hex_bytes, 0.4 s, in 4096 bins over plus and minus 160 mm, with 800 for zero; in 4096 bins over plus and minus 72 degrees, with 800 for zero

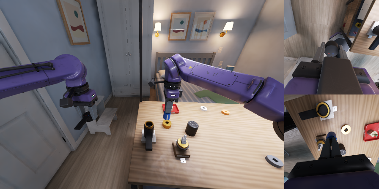R 128 297 372, 1 100 0, 8 0 100, 8. L -235 291 317, 0 100 0, 100 0 -6, 41. Base. Camera 502, 0 50 87, 100 0 0

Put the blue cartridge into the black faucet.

B0777B8F18068077ECFFF800800800800800800ABB800800800
